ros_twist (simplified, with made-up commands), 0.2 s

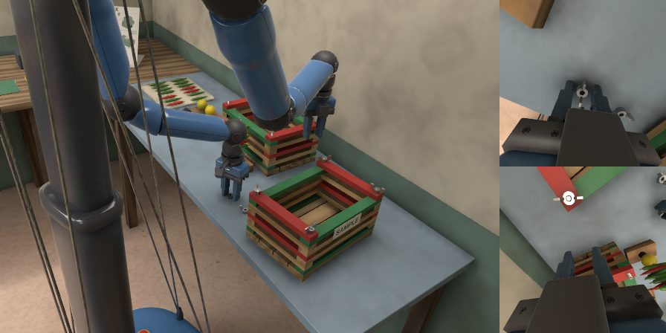R 593 -112 202, -1 0 -100, -86 52 1, 32. L 373 19 14, 0 0 -100, 12 -99 0, 32. Base. Camera -461 -701 843, 66 52 -55, 65 -76 7

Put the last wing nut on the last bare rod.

right_twist: {linear: {x: 0.000, y: 0.000, z: 0.000}, angular: {x: 0.00, y: 0.00, z: 0.00}}
right_gripper: {position: 0.032}
left_twist: {linear: {x: 0.000, y: 0.000, z: 0.000}, angular: {x: 0.00, y: 0.00, z: 0.00}}
left_gripper: {position: 0.001}
cmd_vel: {linear: {x: 0.000, y: 0.000}, angular: {z: 0.00}}
